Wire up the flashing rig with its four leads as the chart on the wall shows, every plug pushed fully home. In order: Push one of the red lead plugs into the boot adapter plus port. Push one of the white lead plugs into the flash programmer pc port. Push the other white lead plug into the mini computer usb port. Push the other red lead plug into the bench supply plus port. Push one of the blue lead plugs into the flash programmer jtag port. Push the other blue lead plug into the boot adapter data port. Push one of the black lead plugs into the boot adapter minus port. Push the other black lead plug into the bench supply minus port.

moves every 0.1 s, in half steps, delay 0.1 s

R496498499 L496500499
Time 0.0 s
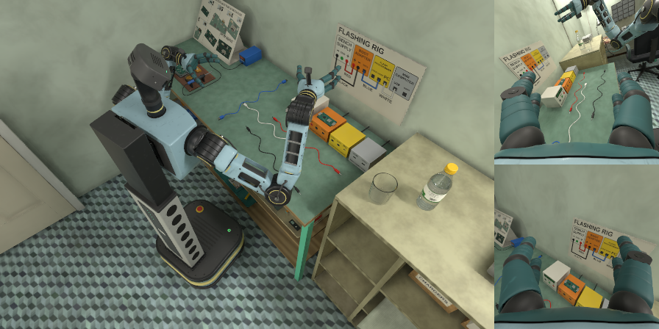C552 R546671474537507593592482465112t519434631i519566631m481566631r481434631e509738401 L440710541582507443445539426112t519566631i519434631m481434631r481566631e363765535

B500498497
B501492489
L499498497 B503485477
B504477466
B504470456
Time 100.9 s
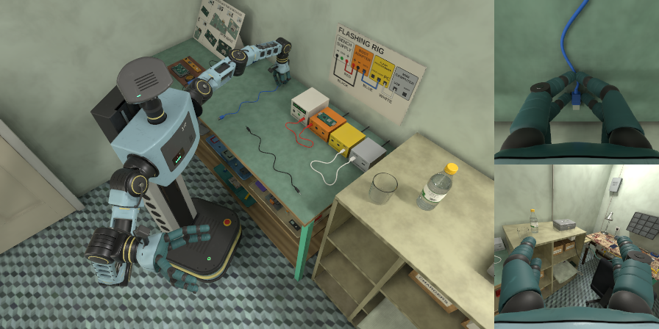C552 R458671316599507488490482402112t519434631i519566631m481566631r481434631e378738332 L525784608497600499440499580000t518505633i519492633m481485631r481514631e470715559

L473460480t500476485i500535475m500532482r500469482
L444456459m500531482
L417456439r500470482
L391460419e371376525
L377462408e370390509
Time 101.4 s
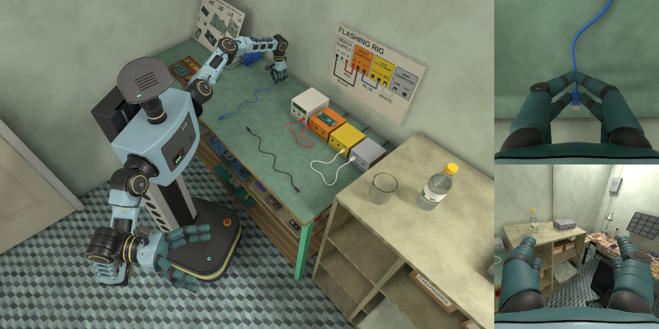C552 R458671316599507488490482402112t519434631i519566631m481566631r481434631e378738332 L519777604498600500440498580000t518503631i519493632m481486630r481511630e456701566

L372464404e371400493
L372464404
L376466408
L384468413
L408474430
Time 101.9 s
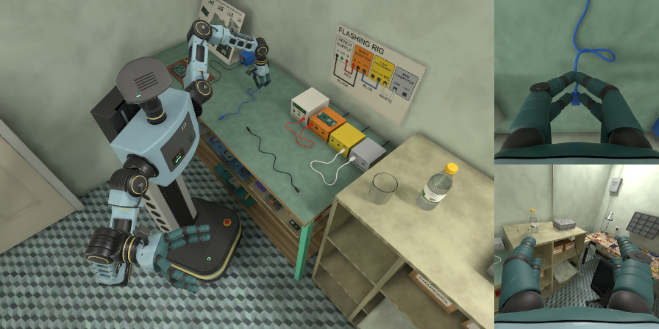C552 R457671316599507488490482402112t519434631i519566631m481566631r481434631e378738332 L495769586498600500440499580000t518503631i519493632m481486630r481511630e431680565

L433480449
L460488469
hold
hold
L498500499497500501500
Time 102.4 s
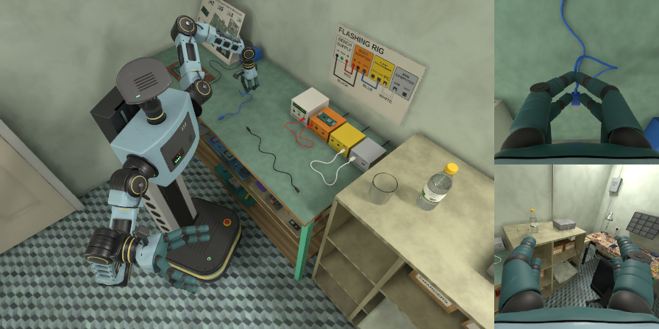C552 R457671315599507488490482402112t519434631i519566631m481566631r481434631e378738332 L482766575498600499440499580000t518503631i519493632m481486630r481511630e419673560

hold
hold
hold
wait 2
B502499500
B510494500
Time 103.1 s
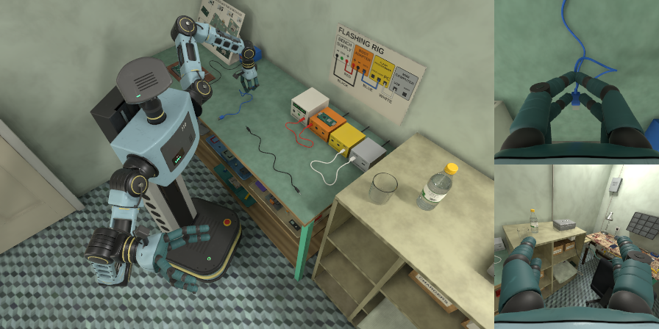C552 R457671315599507488490482402112t519434631i519566631m481566631r481434631e378738332 L481766575497600498440500580000t518503631i519493632m481486630r481511630e419673560

B521488500
B526485500
B521488500
hold
hold
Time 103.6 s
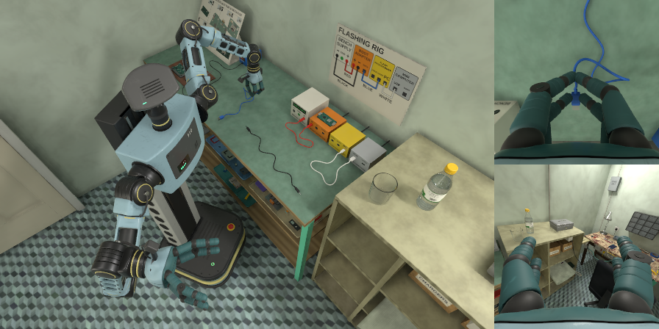C552 R465672305599508488490483402112t519434631i519566631m481566631r481434631e384738324 L489765566497600499440499580000t518503631i519493632m481486630r481511630e425673551

hold
hold
hold
hold
hold
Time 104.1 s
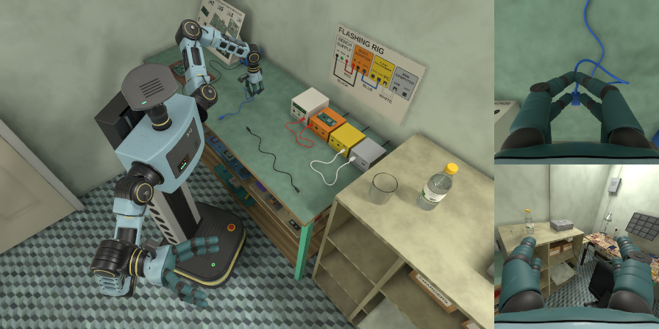C552 R464670307599507488490482402112t519434631i519566631m481566631r481434631e384738323 L488766567497600498440500580000t518503631i519493632m481486630r481511630e425673551

hold
hold
hold
hold
hold
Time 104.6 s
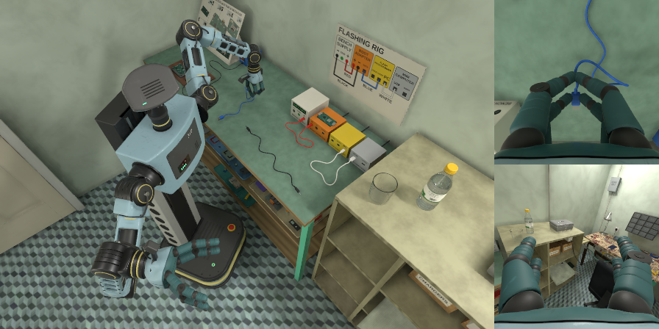C552 R464671307599507488490482402112t519434631i519566631m481566631r481434631e384738323 L488766567497600498440500580000t518503631i519493632m481486630r481511630e426673551

hold
hold
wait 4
L512500485
L527498465
L551498433
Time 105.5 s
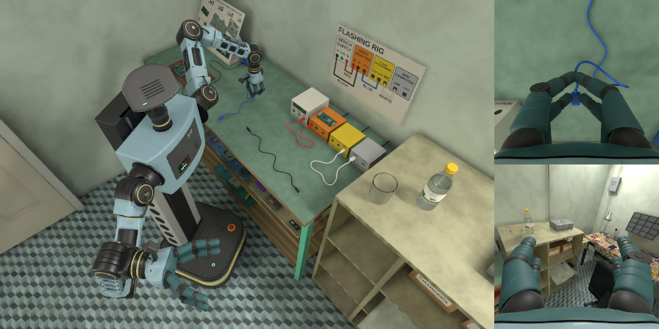C552 R464671307599507488490482402112t519434631i519566631m481566631r481434631e384738323 L489766565497600498440500580000t518503631i519493632m481486630r481511630e426673551

L574498405499500502500
L590498381
L599498369497500501500
L603498364496500501500
L605498363496500501500
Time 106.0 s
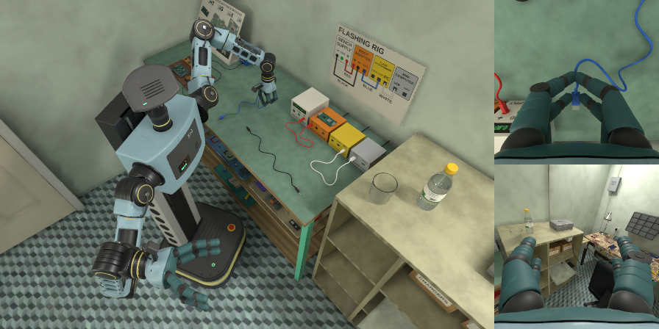C552 R464671307599507488490482402112t519434631i519566631m481566631r481434631e384738323 L505765545495600498440499580000t518503631i519493632m481486630r481511630e438674553

L606500361
L607500359497500501500
L607500357
L607500359
L607502364496498499500e631728436
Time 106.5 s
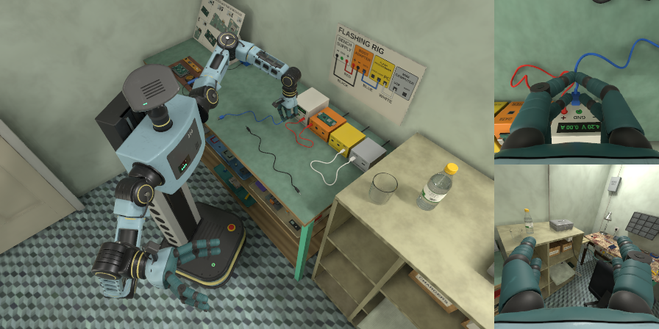C552 R464671306599507488490482402112t519434631i519566631m481566631r481434631e384738323 L527765517493600498441498581000t518503631i519493632m481486630r481511630e463692556

L606502366496496499500
L606500361496496501500
L604498354e621580348
L602502354e607534345
L599506363
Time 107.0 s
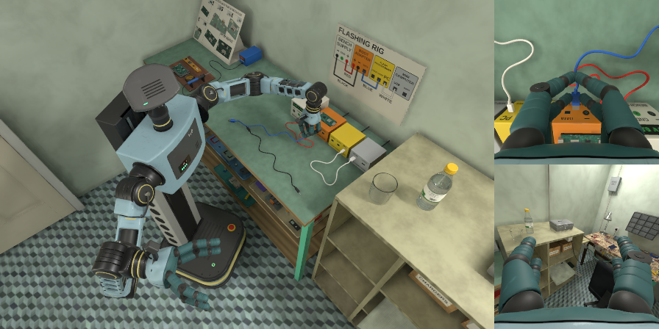C552 R464671307599507488490482402112t519434631i519566631m481566631r481434631e384738323 L549766490492599494439500579000t518503631i519493632m481486630r481511630e488728536

L588516389501502498500
L575526420
L555534458
L540538489
L526532505
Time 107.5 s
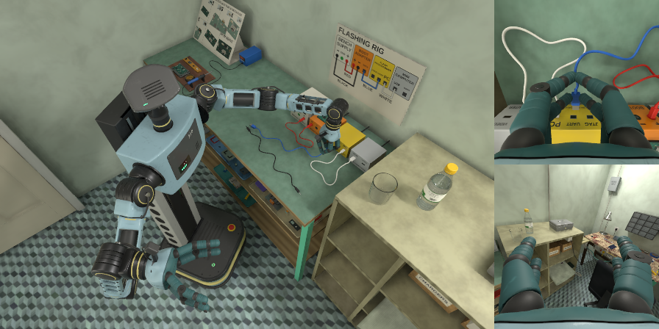C552 R464671306599507488490482402112t519434631i519566631m481566631r481434631e384738323 L565771471490599494439499580000t518503631i519493632m481486630r481511630e502728510

L518524510
L509514510
hold
hold
hold
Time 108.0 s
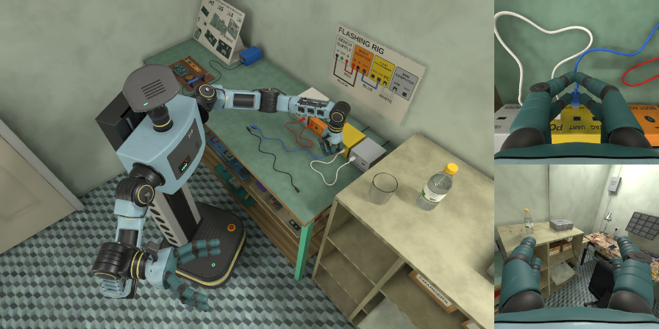C552 R464671306599507488490482402112t519434631i519566631m481566631r481434631e384738323 L568775472492599494440500580000t518503631i519493632m481486630r481511630e503728507

hold
hold
hold
L499500504
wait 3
L501498504501500498500
L506498508
L510498514503500497500
L513498517504498495500
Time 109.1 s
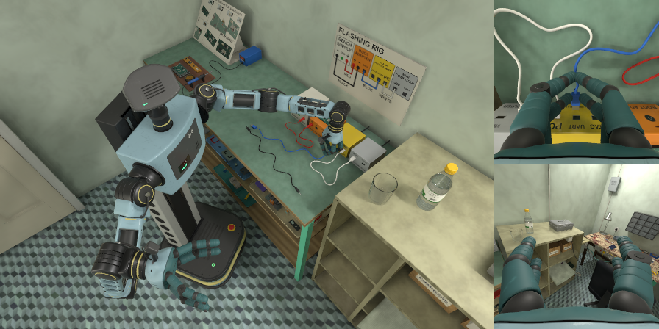C552 R464671306599507488490482402112t519434631i519566631m481566631r481434631e384738323 L568775473492600494440500580000t518503631i519493632m481486630r481511630e503728508

L514498515
L514498515
L514498514501500498500
L514498514
L516498514
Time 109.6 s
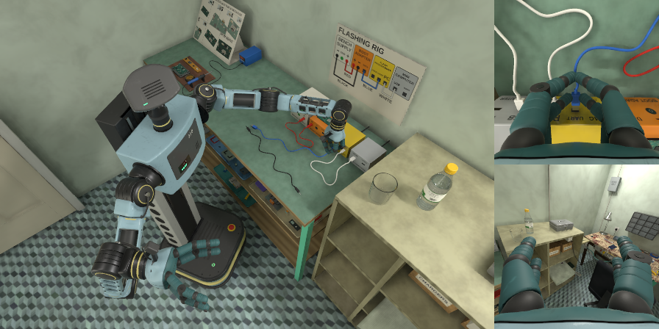C552 R464671306599507488490482402112t519434631i519566631m481566631r481434631e384738323 L572775476494600496439500579000t518503631i519493632m481486630r481511630e504727507

L517498517
L516500516
L514502515
hold
hold
